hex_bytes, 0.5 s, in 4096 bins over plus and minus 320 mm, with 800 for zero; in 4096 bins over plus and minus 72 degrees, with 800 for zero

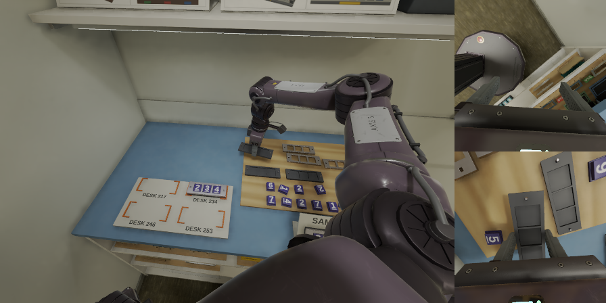R 128 577 568, 0 100 0, -36 0 -93, 51. L -206 612 4, -12 99 0, -62 -7 78, 110. Base. Head -34 46. Camera 641, 0 72 69, 100 0 0

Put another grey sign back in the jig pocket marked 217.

7FD8037FE8008008009F2805801801800800800000957941771800800
